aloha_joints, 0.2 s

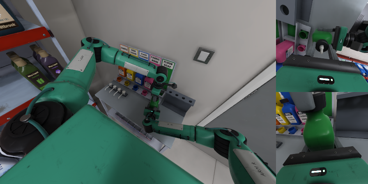R joints 58 -1 -115 87 -19 -82 -70, 541 166 82, 92 25 -29, 26 -96 0, 62. L joints 90 40 -107 110 84 -74 -13, 532 163 193, 0 0 -100, -99 -11 0, 43. Torso joints 711. Base. Camera 121 44 738, 54 35 -76, 55 -84 0
[1.573, 0.693, -1.863, 1.912, 1.467, -1.293, -0.223, 0.39, 1.015, -0.025, -2.011, 1.526, -0.326, -1.427, -1.213, 0.56, 0.711, 0.000, 0.000, 0.000]

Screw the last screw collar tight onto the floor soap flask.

[1.569, 0.692, -1.865, 1.909, 1.466, -1.288, -0.722, 0.36, 1.015, -0.025, -2.010, 1.527, -0.324, -1.425, -1.214, 0.52, 0.710, 0.000, 0.000, 0.000]
